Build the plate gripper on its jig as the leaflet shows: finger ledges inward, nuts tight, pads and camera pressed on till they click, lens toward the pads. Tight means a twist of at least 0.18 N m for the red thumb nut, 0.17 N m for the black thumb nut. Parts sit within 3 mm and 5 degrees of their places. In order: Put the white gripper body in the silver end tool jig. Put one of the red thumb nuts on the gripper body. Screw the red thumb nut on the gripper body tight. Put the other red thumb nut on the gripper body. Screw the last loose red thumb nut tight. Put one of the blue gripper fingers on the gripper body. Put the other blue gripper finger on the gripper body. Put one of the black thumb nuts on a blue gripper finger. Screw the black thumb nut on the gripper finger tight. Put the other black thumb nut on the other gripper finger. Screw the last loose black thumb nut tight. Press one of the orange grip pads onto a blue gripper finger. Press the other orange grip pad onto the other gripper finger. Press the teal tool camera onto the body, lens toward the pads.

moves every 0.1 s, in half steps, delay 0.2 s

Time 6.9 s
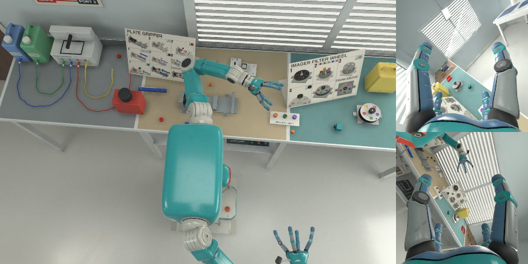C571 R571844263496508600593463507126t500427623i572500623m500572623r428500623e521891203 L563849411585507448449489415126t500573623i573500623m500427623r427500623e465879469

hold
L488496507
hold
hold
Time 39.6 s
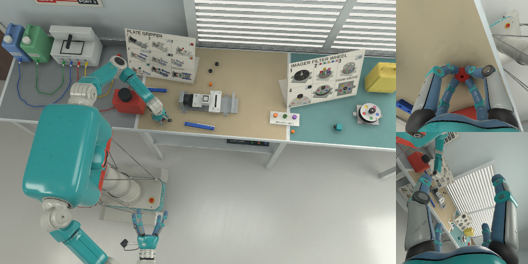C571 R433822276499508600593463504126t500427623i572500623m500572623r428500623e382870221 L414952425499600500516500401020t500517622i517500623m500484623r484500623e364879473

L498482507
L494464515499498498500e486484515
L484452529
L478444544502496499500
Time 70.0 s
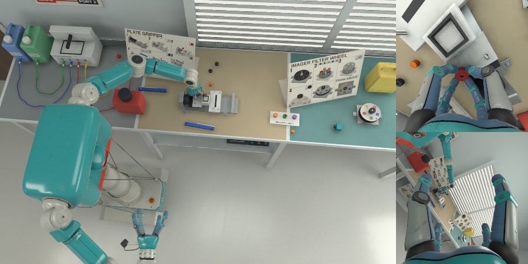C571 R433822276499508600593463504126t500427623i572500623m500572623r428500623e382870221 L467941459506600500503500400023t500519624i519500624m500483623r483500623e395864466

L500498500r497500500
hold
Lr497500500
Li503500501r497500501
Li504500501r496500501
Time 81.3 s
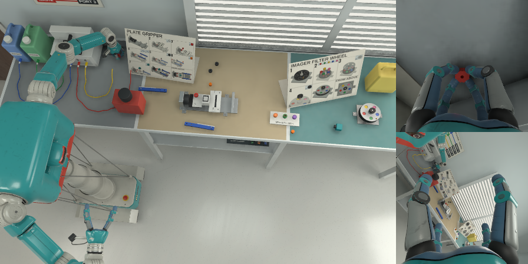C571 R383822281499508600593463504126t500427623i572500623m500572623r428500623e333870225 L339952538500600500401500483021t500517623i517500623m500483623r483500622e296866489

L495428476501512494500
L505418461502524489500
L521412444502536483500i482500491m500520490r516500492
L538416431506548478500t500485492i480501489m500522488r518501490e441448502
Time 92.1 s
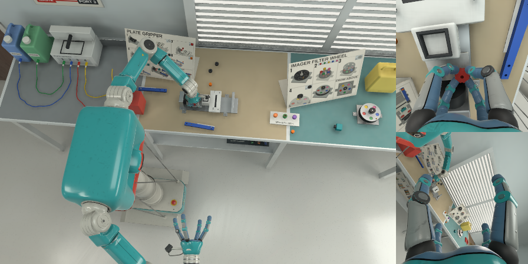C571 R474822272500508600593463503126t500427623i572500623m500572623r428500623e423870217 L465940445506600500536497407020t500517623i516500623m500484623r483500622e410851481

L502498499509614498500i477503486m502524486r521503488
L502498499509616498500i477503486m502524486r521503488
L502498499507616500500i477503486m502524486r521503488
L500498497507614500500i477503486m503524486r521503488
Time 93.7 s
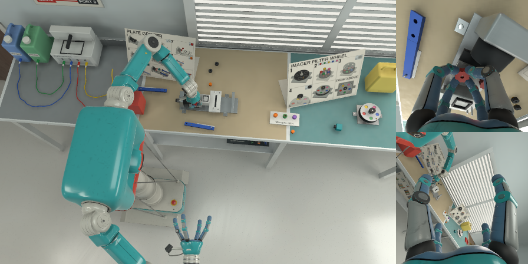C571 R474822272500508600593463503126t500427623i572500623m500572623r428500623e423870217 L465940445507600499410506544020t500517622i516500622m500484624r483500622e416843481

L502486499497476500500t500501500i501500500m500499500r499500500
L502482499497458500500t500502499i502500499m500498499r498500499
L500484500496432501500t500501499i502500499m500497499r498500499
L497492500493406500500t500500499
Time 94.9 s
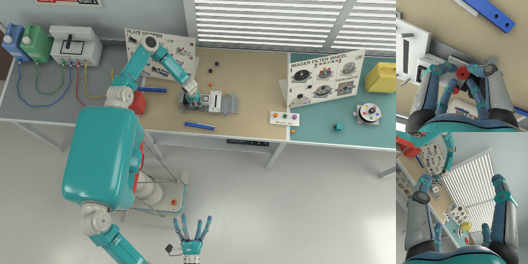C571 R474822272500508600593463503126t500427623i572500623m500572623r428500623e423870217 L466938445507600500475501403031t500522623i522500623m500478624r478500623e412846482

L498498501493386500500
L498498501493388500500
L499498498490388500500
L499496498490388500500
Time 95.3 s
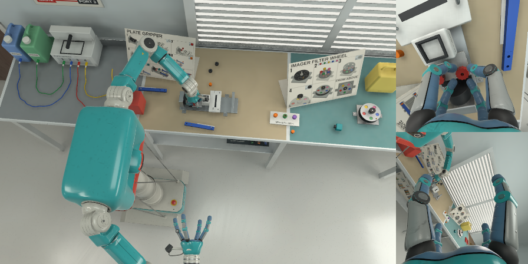C571 R474822272500508600593464503126t500427623i572500623m500572623r428500623e423870217 L466938445507600500556496417031t500522623i522500623m500478624r478500623e410849482

L498498501493388500500
L498498501493388500500e493510500
L497498500492388499500
L499496498492388499500
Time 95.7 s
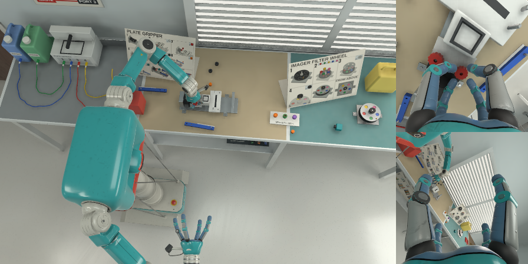C571 R474822272500508600593463503126t500427623i572500623m500572623r428500623e423870217 L466938445506600499599494487031t500522623i522500623m500478624r478500623e408852482

L498498501490390500500
L498498501491388502500
L500498500491388502500
L499498498492388499500
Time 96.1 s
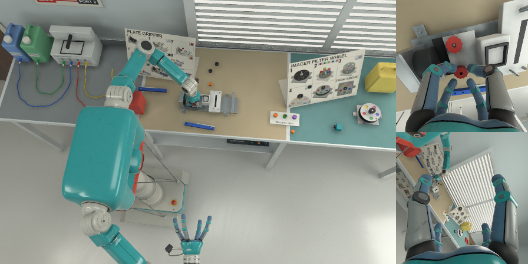C571 R474822272500508600593463503126t500427623i572500623m500572623r428500623e423870217 L466938445507600499576496565031t500522623i522500623m500478624r478500623e405856481

L497498500493388500500
L497498500491388502500
L498500501492390499500
L498502501492390499500
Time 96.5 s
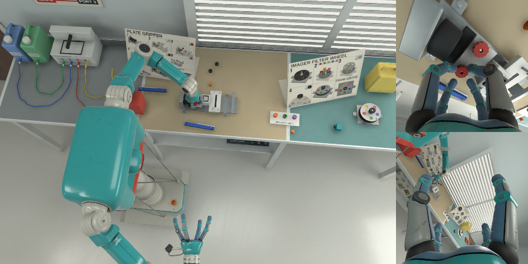C571 R474822272500508600593463503126t500427623i572500623m500572623r428500623e423870217 L466938445507600499502501600031t500522623i522500623m500477624r478500623e402863480

L500504500493402500500
L500510500496424501500
L500508500497454500500
hold
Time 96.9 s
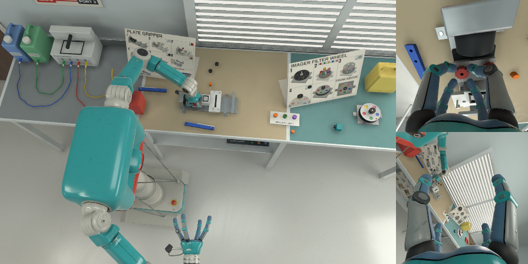C571 R474822272500508600593463503126t500427623i572500623m500572623r428500623e423870217 L466939445507600499437505577031t500522623i522500623m500477624r478500623e399870477

L498498501
L497498500500500500500
hold
Lt500499500m500502500r501500500
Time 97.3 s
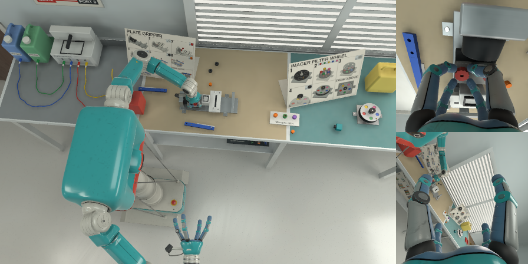C571 R474822272500508600593463503126t500427623i572500623m500572623r428500623e423870217 L466940445507600500431505572031t500522623i522500623m500477624r478500623e399871477

L500498500500504500500t500494500i496500501m500506500r505500500
L500498500500510500500
L500498500502524499500t500494500i495500500m500507499r506500500
L500496500503542500500t500500499i494500499m500507499r506500499
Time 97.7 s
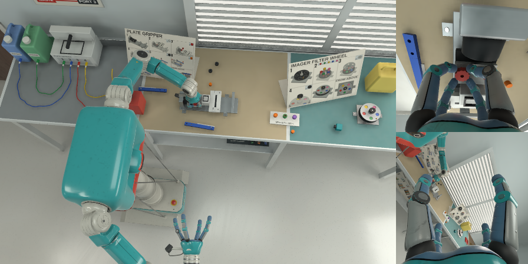C571 R474822272500508600593463503126t500427623i572500623m500572623r428500623e423870217 L466940445507600499433505574024t500519624i520500624m500481624r481500623e399871477

L499498498506566501500t500494497i493500497m500508497r507500497
L500498500507592500500t500487494i484500492m500516492r515500492
L500498500507608500500t500482491i478500487m500522487r521500487
L500498500507612500500t500486493i482500491m500518490r517500491
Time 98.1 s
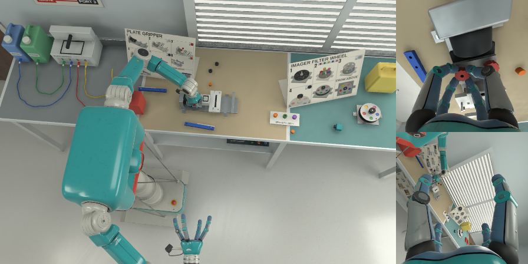C571 R474822272500508600593464503126t500427623i572500623m500572623r428500623e423870217 L466940445507600499475502597021t500518624i518500624m500483624r483500623e401866478

L500496500509612498500
L500496500509612498500t500486492i482500490m500519489r518500490
L500496500509610498500
L500496500509610498500t500485492i480500489r519500489
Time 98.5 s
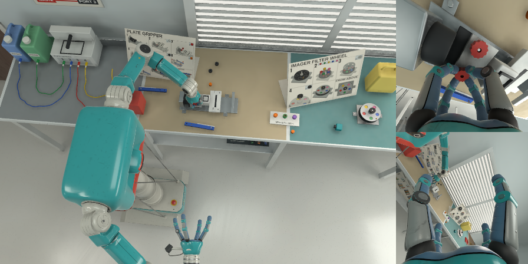C571 R474822272500508600593463503126t500427623i572500623m500572623r428500623e423870217 L466940445507600499555497583020t500517623i517500623m500484623r484500623e404860480

L500496500510612500500t500483491i478500488m500522488r521500488
L502496499510614500500i477501487m500523487r522501487
L502496499509612498500
L502496499507612500500t500482490i476501486m500523486r522501487
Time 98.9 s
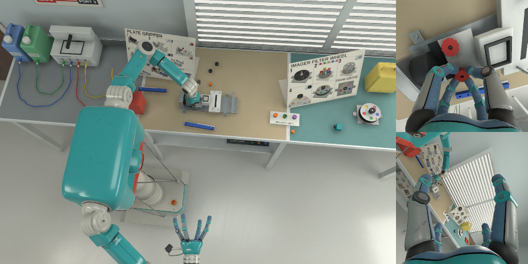C571 R474822272500508600593463503126t500427623i572500623m500572623r428500623e423870217 L465940445506600500599494515020t500517623i517500623m500484623r484500622e407855481

L502496499507612500500i476501486r522501487
L502496499509612498500
L502494499508612497500
L502494499509610498500
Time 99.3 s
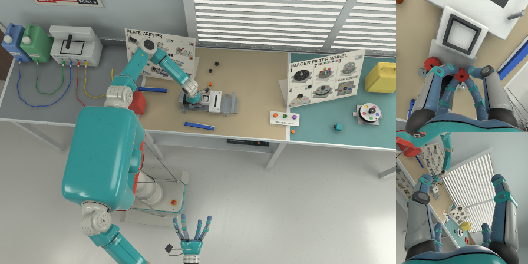C571 R474822272500508600593463503126t500427623i572500623m500572623r428500623e423870217 L465940445506600500577495436019t500517623i517500623m500484623r484500622e410852481

L503496498509612498500
L503496498509612498500
L503494498507612500500
L503494498507612500500
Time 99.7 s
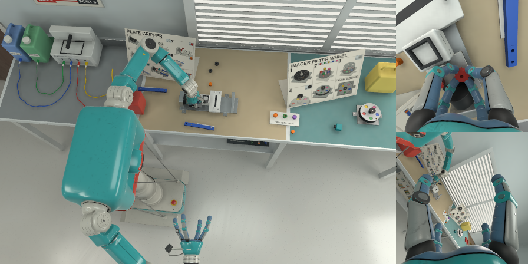C571 R474822272500508600593463503126t500427623i572500623m500572623r428500623e423870217 L465940445506600500505500400019t500517623i517500623m500484623r484500622e412849481

L503496498508612497500
L503496498508612497500
L502494496509612498500
L502496496507612500500
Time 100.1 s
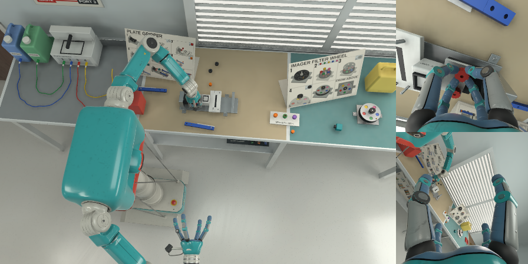C571 R474822272500508600593463503126t500427623i572500623m500572623r428500623e423870217 L465940445507600500429505430019t500517623i517500623m500484623r484500622e414846481

L502496496507614500500
L502494496508612497500
L500496497506598498500
L500496497504578499500
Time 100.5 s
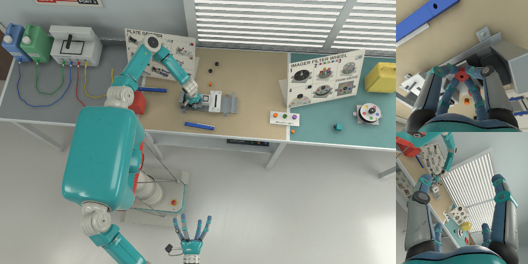C571 R474822272500508600593463503126t500427623i572500623m500572623r428500623e423870217 L465940445507600500400507506019t500517623i517500623m500484623r484500622e415844481

L500496497504550499500
L500496497502520499500i476501485r522501487
hold
hold
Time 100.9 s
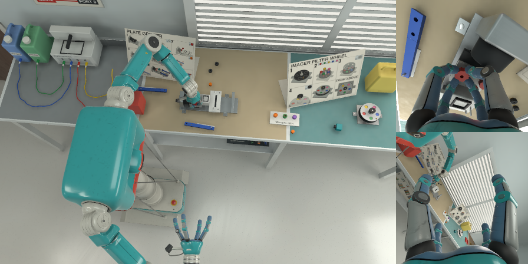C571 R474822272500508600593463503126t500427623i572500623m500572623r428500623e423870217 L465940445507600500410506544019t500517623i517500623m500484623r484500622e416843481

L500492497499494498500t500487494i483501491m500517491r516501492
L500488497499486498500t500496498i495500498m500505498r505500498e504490499
L500486497497468500500t500501500i501500500m500499500r499500500
L500482497496448498500t500502500i502500500m500498500r498500500
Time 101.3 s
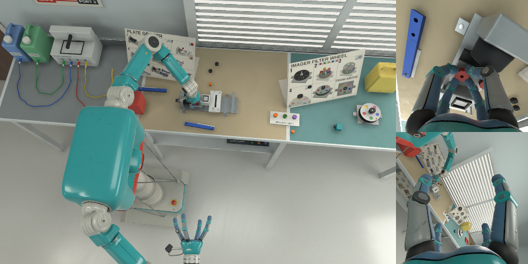C571 R474822272500508600593464503126t500427623i572500623m500572623r428500623e423870217 L465940445507600499408506540021t500517623i517500623m500483624r483500623e417842481

L499484498494422499500t500502499i503500499m500497499r497500499
L497492500493400500500t500502499i504500500m500496500
L497498500490390500500m500496500r497500500
L498500501490388500500
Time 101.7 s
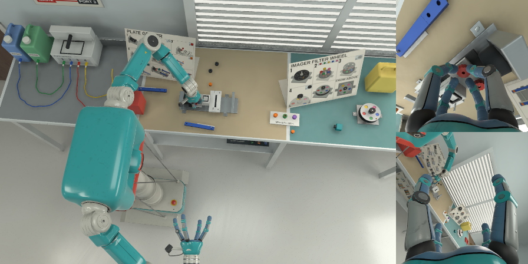C571 R474822272500508600593463503126t500427623i572500623m500572623r428500623e423870217 L466938445507600500401507485026t500521623i520500623m500481623r481500622e415842481

L497500500491388502500
L497498500491388502500
L498496501492388499500r499500500
L498498501492386499500
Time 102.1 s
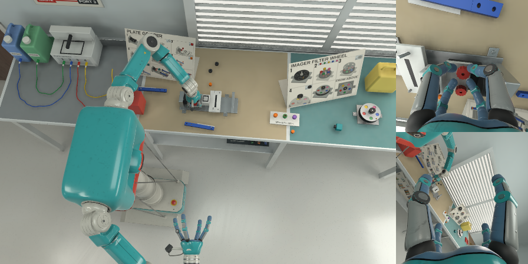C571 R474822272500508600593463503126t500427623i572500623m500572623r428500623e423870217 L466938445506600499444503417030t500522623i522500623m500478623r479500623e414844482

L498498501492390499500
L498498501490390500500
L498498501491388502500
L500498500493386500500
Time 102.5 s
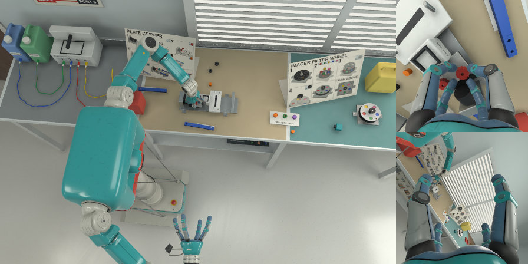C571 R474822272500508600593463503126t500427623i572500623m500572623r428500623e423870217 L466938445507600499525497403030t500522623i522500623m500478623r478500623e412847482

L499498498492388499500
L499498498492390499500
L498498501490388500500
L498498501491386502500e493510500
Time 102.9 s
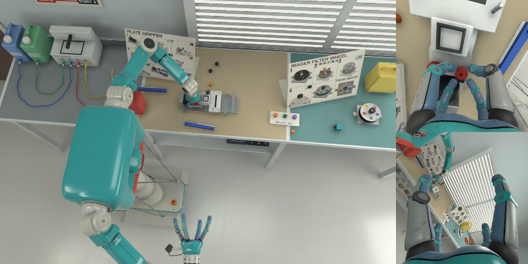C571 R474822272500508600593463503126t500427623i572500623m500572623r428500623e423870217 L466938445507600499589494454030t500522623i522500623m500478623r478500623e410850482

L497496500491388502500
L499496498492388499500
L500498500492388499500
L498498501493388500500
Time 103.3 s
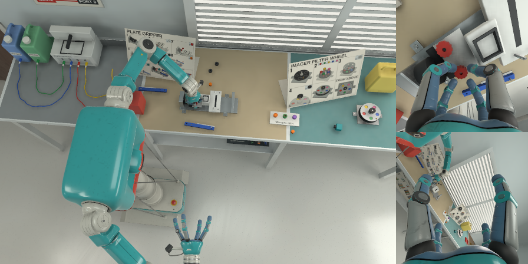C571 R474822272500508600593464503126t500427623i572500623m500572623r428500623e423870217 L466938445507600499593494536030t500522623i522500623m500478623r478500623e408853482

L498498501491388502500
L500498500490388500500
L497498500492388499500
L497498500493390500500
